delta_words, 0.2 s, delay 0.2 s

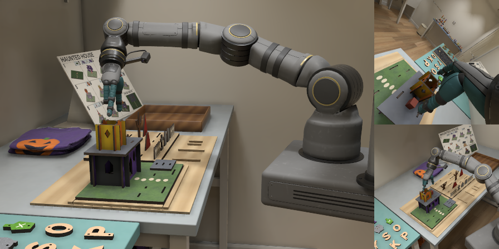R -176 226 1091, 2 99 -11, -10 -11 -99, 59, tips 12 -10 103, 13 86 105, 5 36 63. Base. Camera 415, 0 23 97, 100 1 0

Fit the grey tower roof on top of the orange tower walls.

R right 8 up 15 away 6 tipaway 1 cw 6 close 13t500510498i500493499m500500500
